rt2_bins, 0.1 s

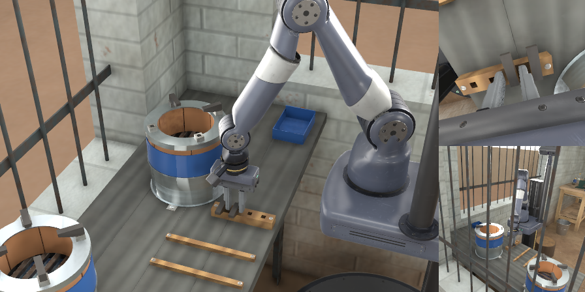R 380 152 47, -1 0 -100, 100 1 -1, 24. Base. Camera -24 1280 1073, 30 -76 -57, -93 -35 -2

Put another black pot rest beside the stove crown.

0 128 128 127 128 128 128 199 128 128 128
